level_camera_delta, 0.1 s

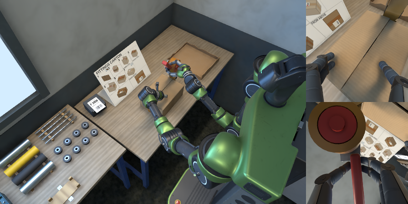R 112 1060 1029, -71 34 61, -37 57 -74, 16, tips 0 -20 145, 12 14 145, -12 13 145. L 33 1233 932, -1 79 61, 99 7 -8, 106, tips 0 62 146, 12 -61 147, -12 -60 147. Base. Camera 1368, 0 82 58, 100 -1 0

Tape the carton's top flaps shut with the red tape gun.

R499502498498506503485t500525488i500483493m500479490 L501507498499500500485t500497501i500499500m500510502 B500500500
